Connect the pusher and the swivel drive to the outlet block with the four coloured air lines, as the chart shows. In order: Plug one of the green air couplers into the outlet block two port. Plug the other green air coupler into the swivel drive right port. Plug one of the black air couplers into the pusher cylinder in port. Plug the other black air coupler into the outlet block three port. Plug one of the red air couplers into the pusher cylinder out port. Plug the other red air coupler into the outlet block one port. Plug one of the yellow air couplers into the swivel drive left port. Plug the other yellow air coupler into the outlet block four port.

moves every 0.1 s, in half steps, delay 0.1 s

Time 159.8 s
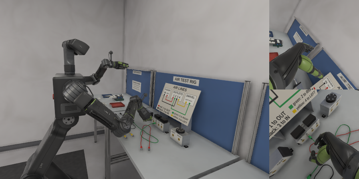C511 R527610525509569572576542450012t517528606i518566608m506543574r490540566l478539559e484594435 L483505584598518510509509401096t515512623i521394624m504394625r487393622l472396602e399546599

R451496512499452473500e504500462
R454502517495452474500e508492469
R458510520492452475500
R463518523487452478500
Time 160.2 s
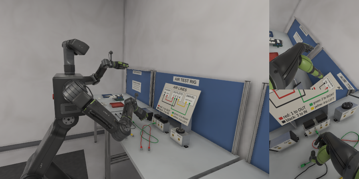C511 R516610529497571571595524480012t517528606i518566608m506543574r490540566l478539560e484595427 L483505584598518511509509401096t515512623i521394624m504394625r487393622l472396602e399546599

R466526528485452479500
R468532533480452480500
R470540534478454480500
R473538532478458482500e515478529
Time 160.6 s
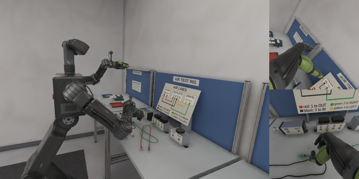C511 R509616535486581557599508514012t517528606i518566608m506543574r490540566l478539560e485593427 L483505584598518511509509401096t515512623i521394624m504394625r487393622l472396602e399546599

R476536529479464484500e515478531
R484526523485472488500
R488518513491482494500
R495508505497492497500
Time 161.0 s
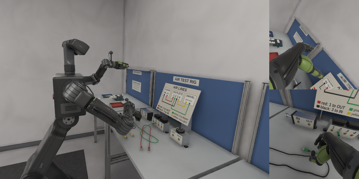C511 R504623541483589542593501537012t517528606i518566608m506543574r490540566l478539560e488589433 L483506584598518511509509401096t515512623i521394624m504394625r487393622l472396602e399546599

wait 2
R499502498500500500500
hold
R495506503
R491514510
